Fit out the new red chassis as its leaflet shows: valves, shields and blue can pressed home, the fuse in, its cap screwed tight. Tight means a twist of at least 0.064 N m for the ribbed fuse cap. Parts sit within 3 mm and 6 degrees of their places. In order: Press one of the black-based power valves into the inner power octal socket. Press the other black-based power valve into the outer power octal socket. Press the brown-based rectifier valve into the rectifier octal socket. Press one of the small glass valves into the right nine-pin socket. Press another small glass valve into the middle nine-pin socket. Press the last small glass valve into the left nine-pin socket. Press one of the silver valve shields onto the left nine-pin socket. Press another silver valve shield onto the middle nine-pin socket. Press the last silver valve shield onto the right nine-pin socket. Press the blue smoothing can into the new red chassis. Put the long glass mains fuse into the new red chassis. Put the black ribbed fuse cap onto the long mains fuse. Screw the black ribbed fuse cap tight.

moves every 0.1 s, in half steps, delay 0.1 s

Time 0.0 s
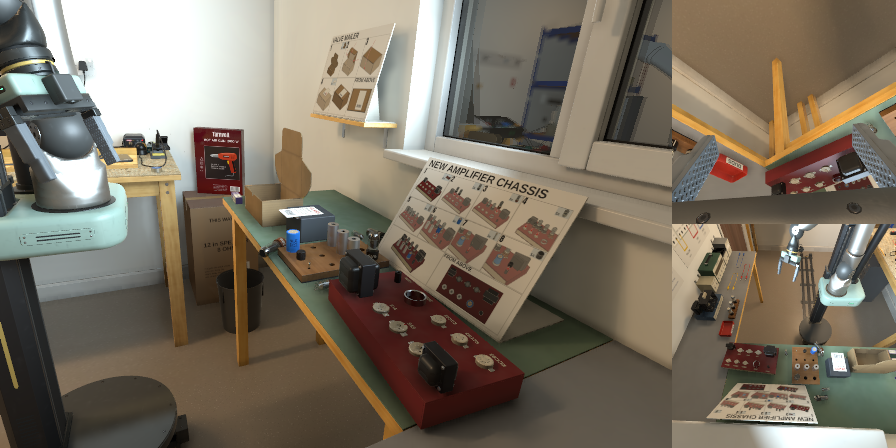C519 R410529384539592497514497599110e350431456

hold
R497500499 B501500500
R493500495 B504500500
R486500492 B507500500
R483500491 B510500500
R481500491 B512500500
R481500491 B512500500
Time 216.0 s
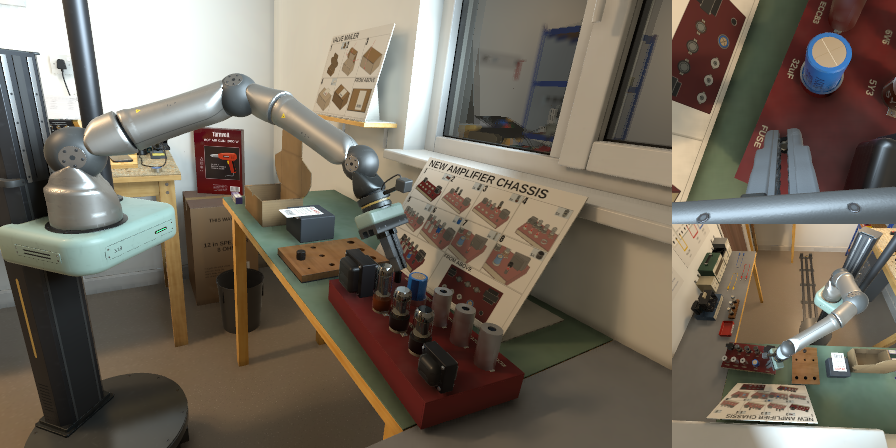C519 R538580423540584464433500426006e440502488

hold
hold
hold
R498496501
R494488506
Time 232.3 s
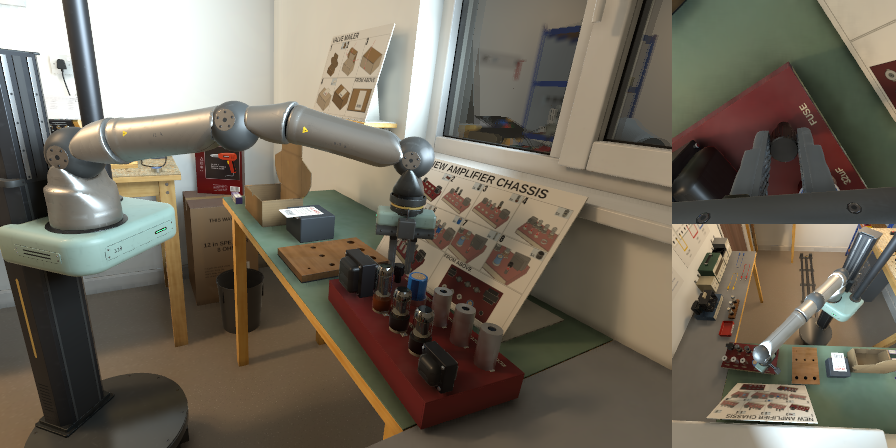C519 R537582424500600500598500481021e449516446

R500500500498606501500
R500500500500606500500
R500500500500606500500
R500500500500606500500
R500500500500606500500
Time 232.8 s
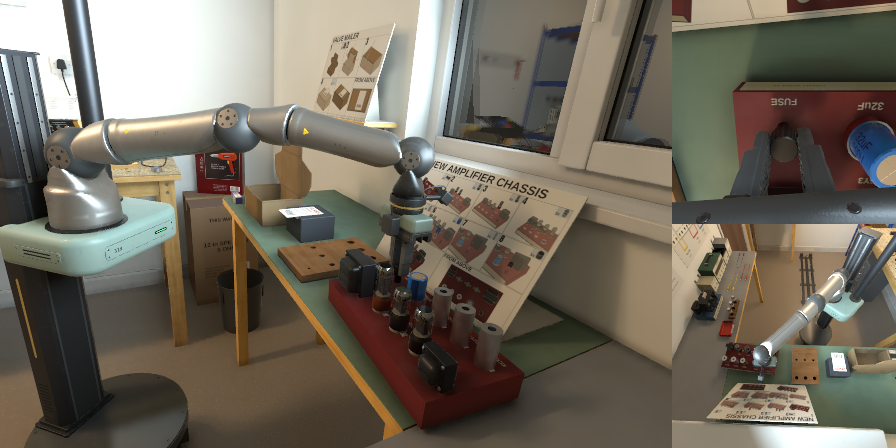C519 R537582424500600500537500407021e450517448

R500500500500606500500
R500500500500604500500
R500500500500606500500
R500500500500606500500
R500500500500604500500
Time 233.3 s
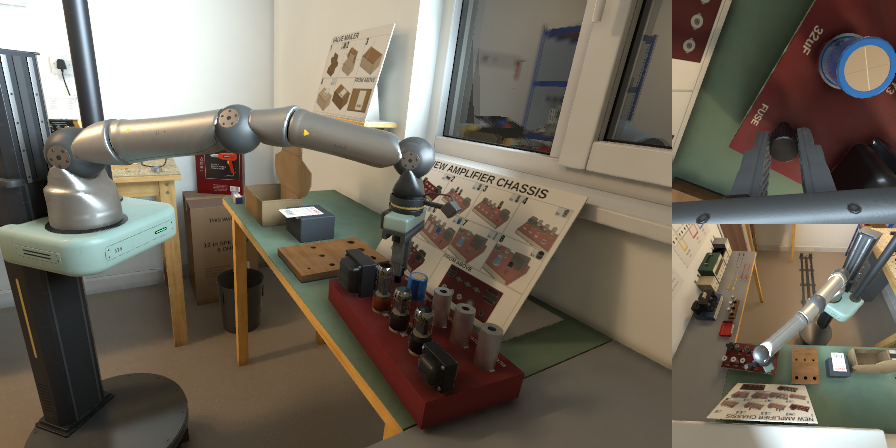C519 R537582424500600500432500426021e450518449

R500500500500606500500
R500500500500606500500
R500500500500606500500e502508511
R500500500500606500500
R500500500500602500500
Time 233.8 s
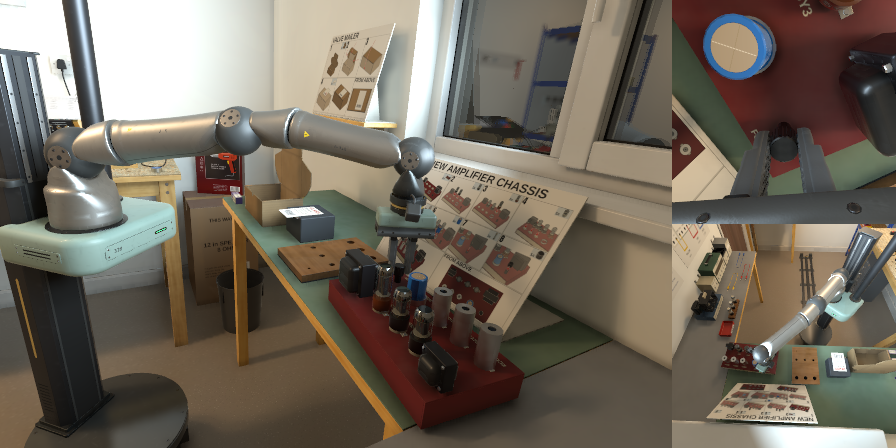C519 R537582424500600500400500508021e450519450

R500500500500582500500
R500500500498558501500
R500500500498532501500
R500500500500510500508
hold
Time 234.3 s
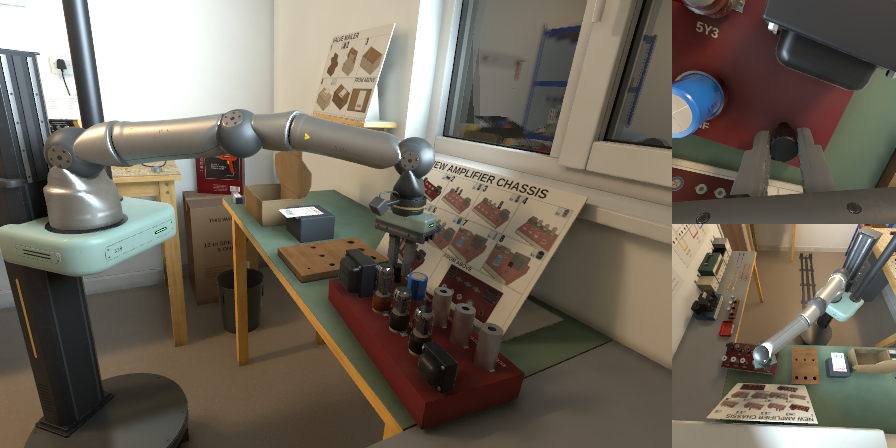C519 R537582424499600500427500569021e451520451

hold
hold
R500500500500496500500
R500500500500478500500
R500500500500454500500
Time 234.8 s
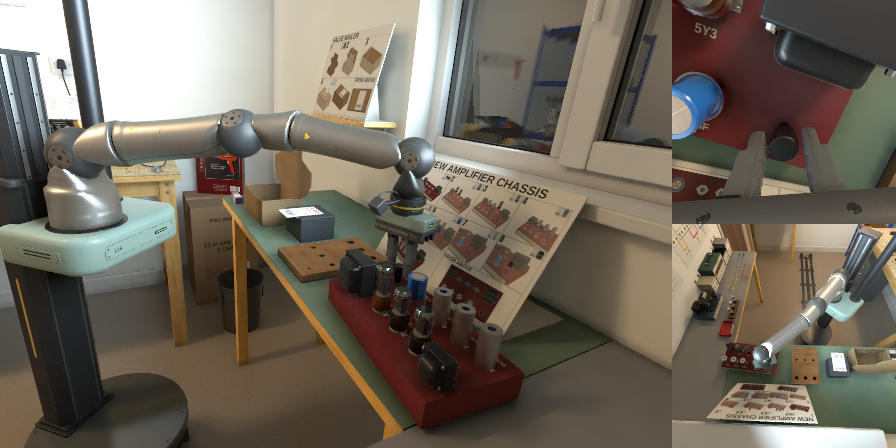C519 R537582424499600500427500568029e451520451

R500500500500426500500
R500500500500406500500
R500500500500396500500
R500500500500394500500
R500500500500396500500
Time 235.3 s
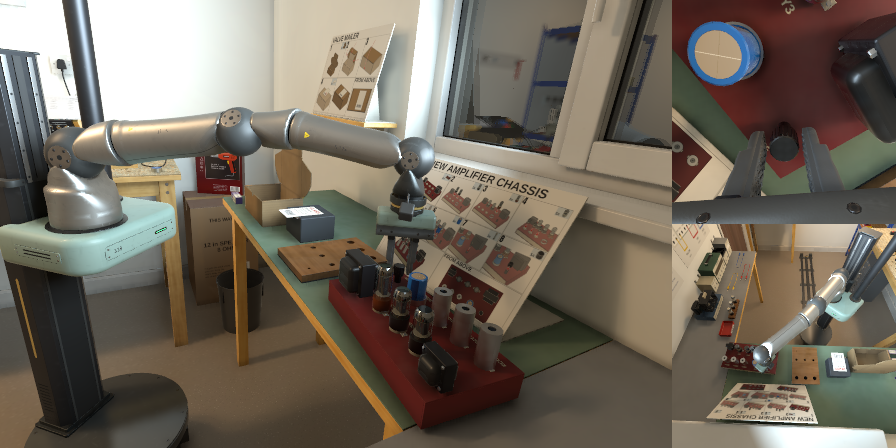C519 R537582424500600500400500491029e450518450

R500500500500394500500
R500500500500394500500
R500500500500394500500
R500500500500394500500e502500499
R500500500501394502500
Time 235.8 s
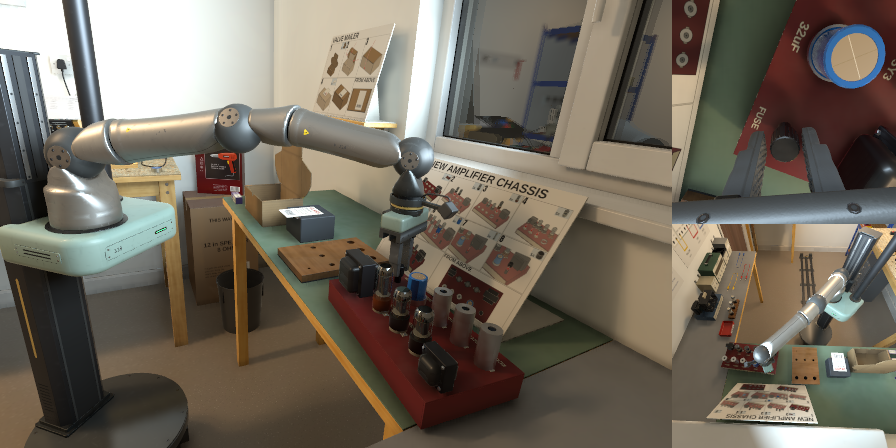C519 R537582424500600500446500416029e450517449

R500500500501394502500
R499500498500396500500
R498500501500396500500
R501500502500394500500
R502500499500394500500
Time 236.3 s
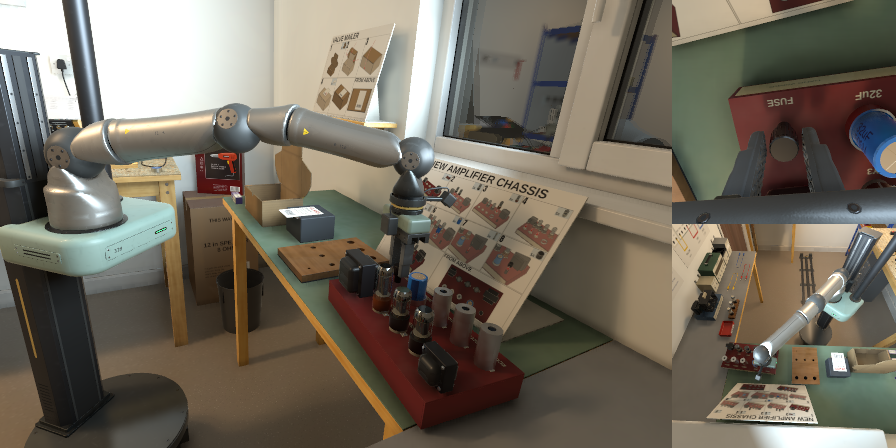C519 R537582424500600500543500410029e450517448

R500500500500394500500
R500500500500396500500
R500500500500398500500
R500500500500416500500e499498503
R500500500500442500500
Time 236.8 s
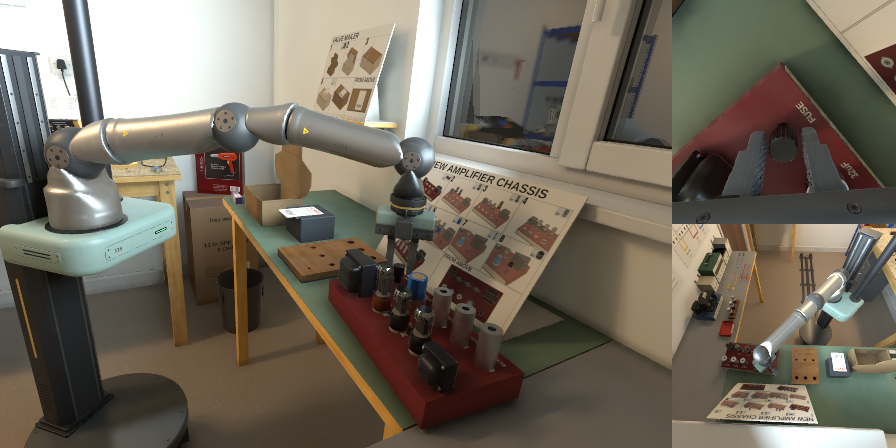C519 R537582424500600500599500488029e449516446

R500500500500468500500
R500500500500490500490
hold
hold
hold
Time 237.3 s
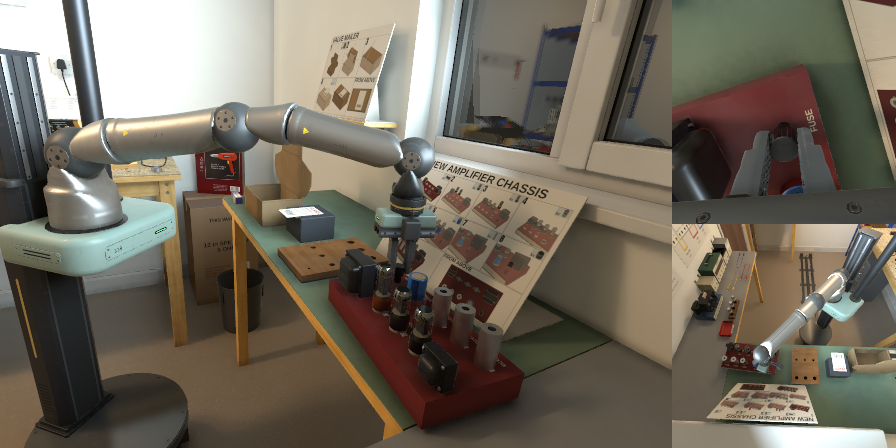C519 R537582424500600500599500516021e449516446

hold
R500500500500500500497
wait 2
R500500500500522500500
R500500500500546500500
R500500500500572500500
R500500500500592500500
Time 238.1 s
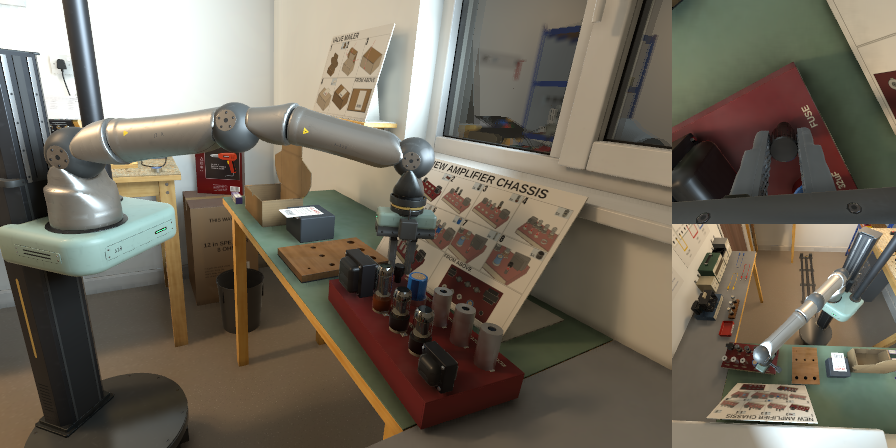C519 R537582424500600500600500491021e450517446

R500500500500600500500
R500500500499600498500
R500500500499600498500
R500500500500602500500
R500500500500602500500
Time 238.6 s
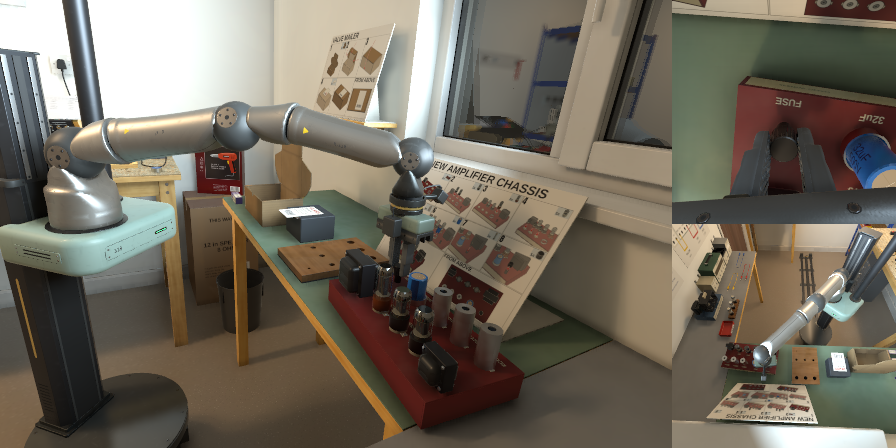C519 R537582424500600500551500414021e450516448

R500500500500602500500
R500500500500600500500
R500500500500600500500
R500500500500602500500e503508510
R500500500500602500500
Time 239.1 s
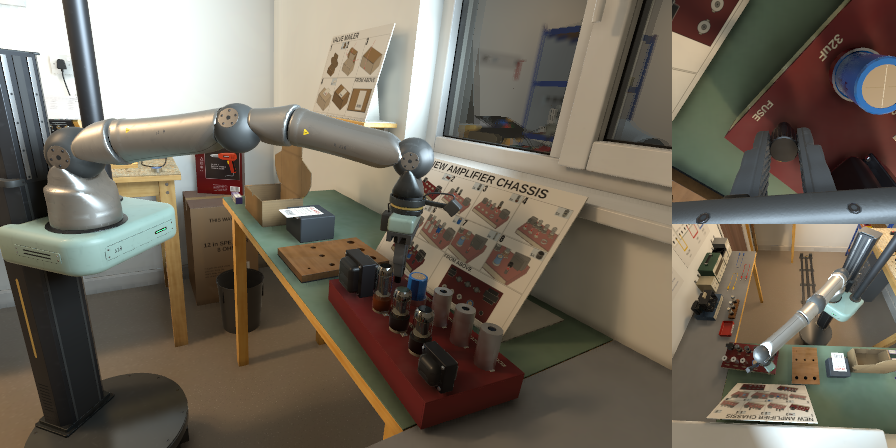C519 R537582424500600500457500410021e450517449

R500500500500600500500
R500500500500600500500
R500500500500600500500
R500500500500600500500
R500500500498602501500
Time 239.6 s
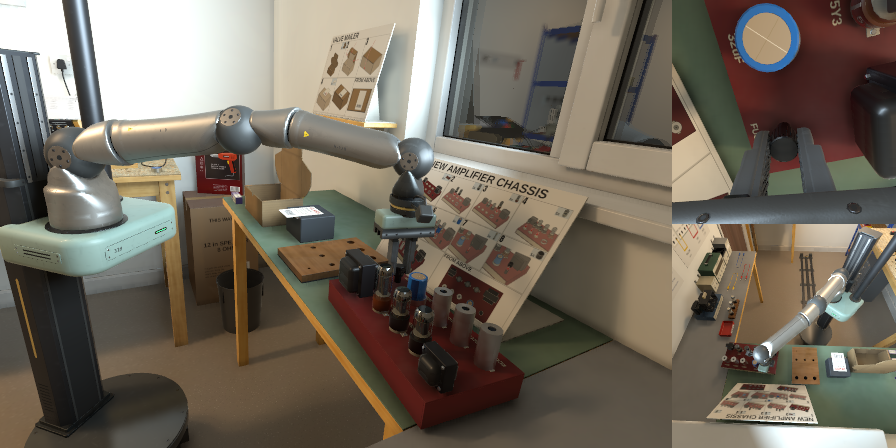C519 R537582424500600500401500484021e450518450

R500500500500598500500
R500500500500580500500
R500500500500558500500
R499500498500532500505
hold
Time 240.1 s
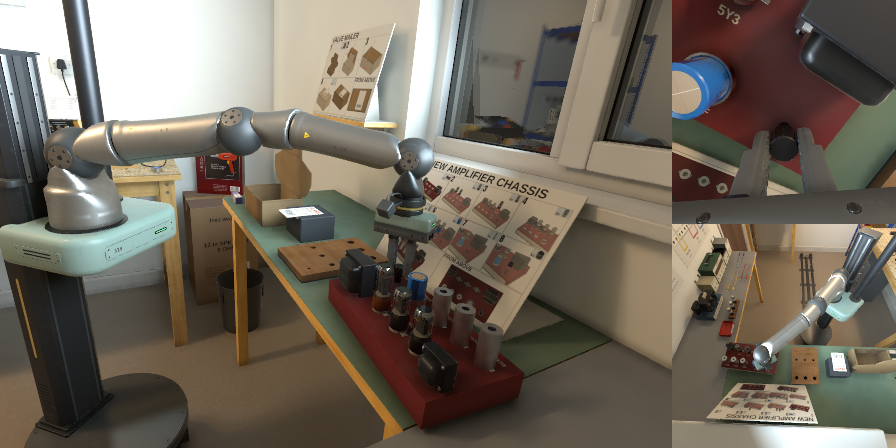C519 R537582424500600500416500554022e450519451

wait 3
R500500500500500500507
R500500500500502500500
R500500500500510500500
R500500500500518500500
R500500500500522500500
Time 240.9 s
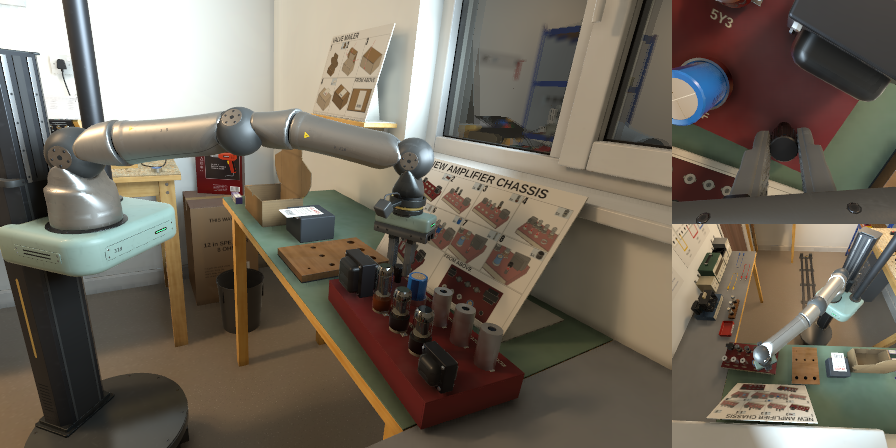C519 R537582424500600500418500558021e450519451

R500500500500522500500
hold
R500500500500504500500
hold
hold
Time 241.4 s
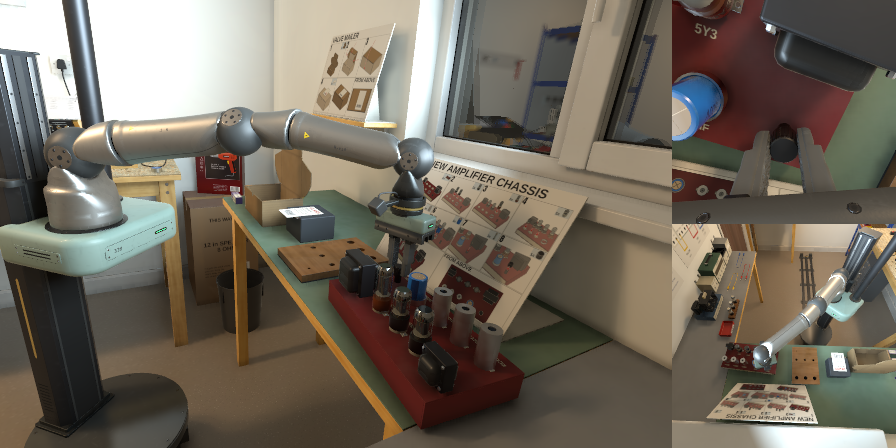C519 R537582424500600500427500568021e450519451

R501500502500502500514
hold
hold
hold
R500496500
R500488500
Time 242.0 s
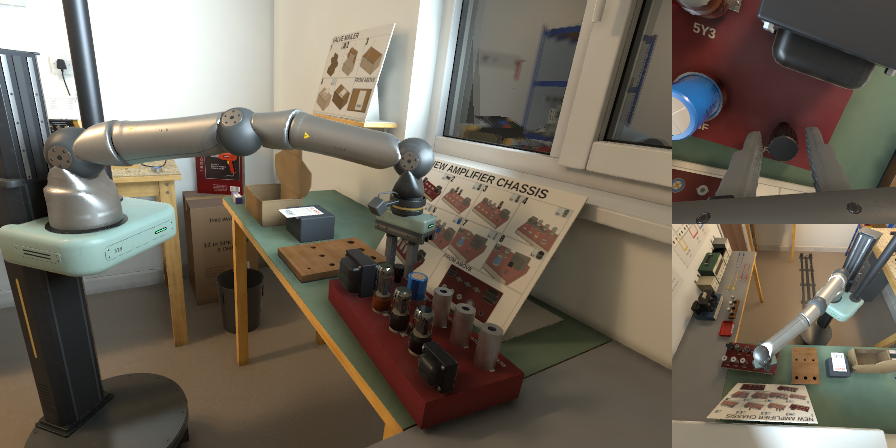C519 R537582424500600500428500569035e451519451

R499474498499500498500
R497460499500500496500
R495444503498500489506e488438539
R490432503496500481500e475410564
R480426505495500475504e458392575
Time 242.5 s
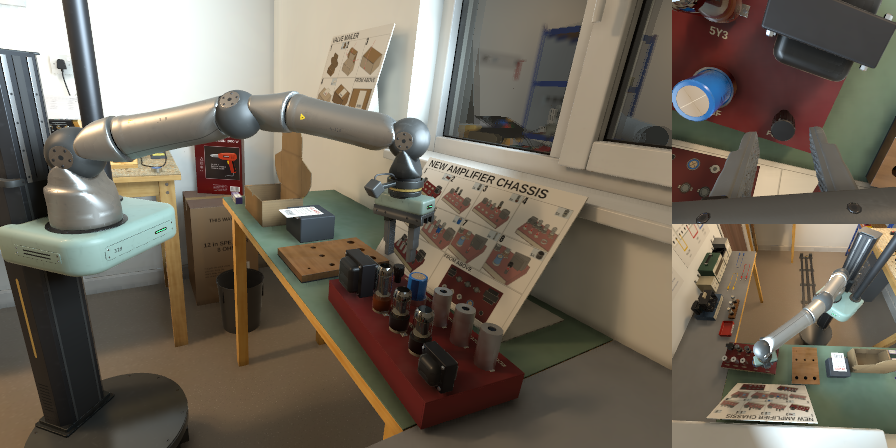C519 R536572424506600499428505569041e449511455

R468428505494500474500
R458434508494500471500
R449440509492500467500
R447450508492500467500
R451460508494500471500
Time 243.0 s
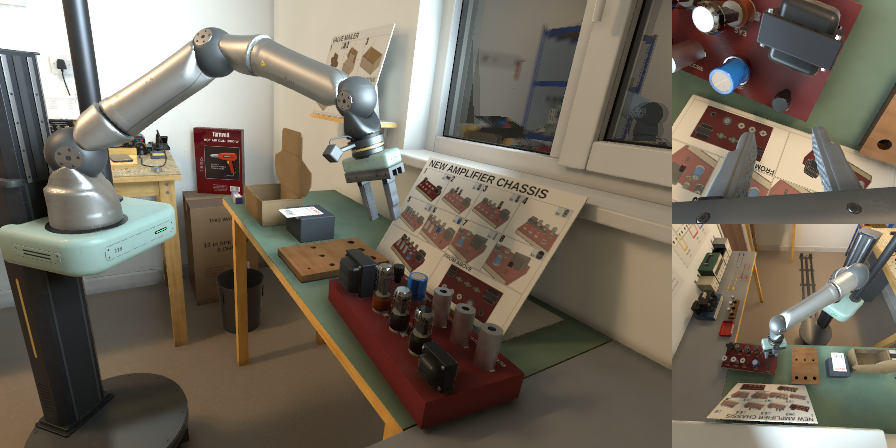C519 R526553427535594493433530567045e432480474

R463472503497500479500
R477482504496500486500
R489492502498502492500
hold
R502500499500500500500
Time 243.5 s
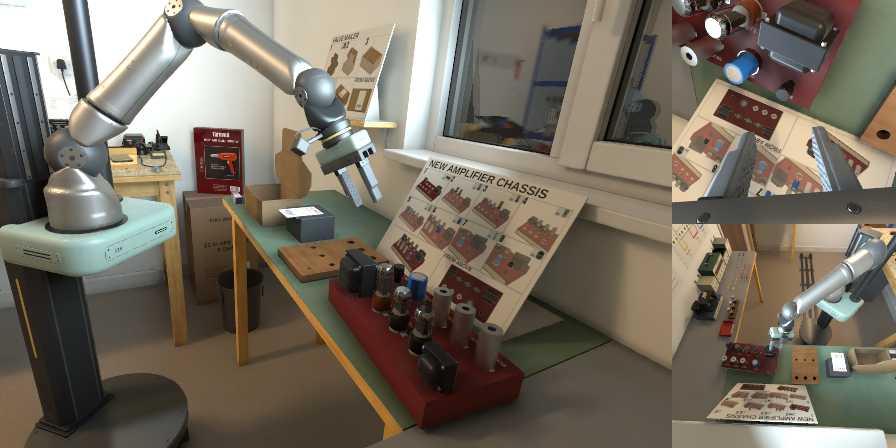C519 R518547428549586490439542567045e417465477

R502502499
hold
hold
hold
hold
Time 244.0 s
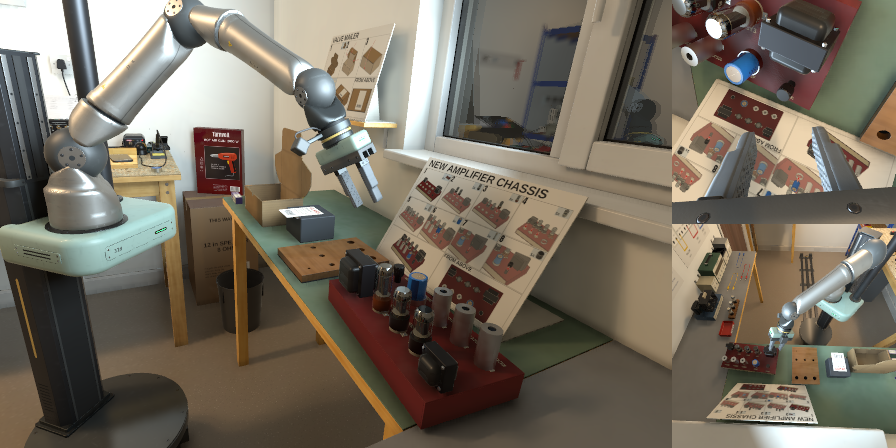C519 R518547428549587491439542567045e417465477

hold
hold
hold
hold
